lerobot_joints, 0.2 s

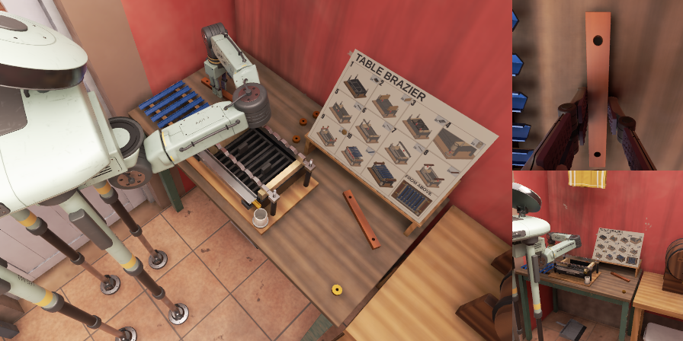R joints 9 100 -94 99 99 -84 -22, 626 337 21, 0 0 -100, 94 35 0, 23. Torso joints 619. Base. Camera 281 -621 1022, 25 48 -84, 89 -46 0
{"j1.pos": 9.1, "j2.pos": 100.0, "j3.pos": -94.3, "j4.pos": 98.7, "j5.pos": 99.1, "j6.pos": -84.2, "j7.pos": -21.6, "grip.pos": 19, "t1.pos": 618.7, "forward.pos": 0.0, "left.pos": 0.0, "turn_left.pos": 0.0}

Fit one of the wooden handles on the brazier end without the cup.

{"j1.pos": 9.3, "j2.pos": 102.1, "j3.pos": -93.7, "j4.pos": 98.7, "j5.pos": 101.2, "j6.pos": -84.4, "j7.pos": -21.5, "grip.pos": 12, "t1.pos": 618.5, "forward.pos": 0.0, "left.pos": -0.1, "turn_left.pos": 0.0}
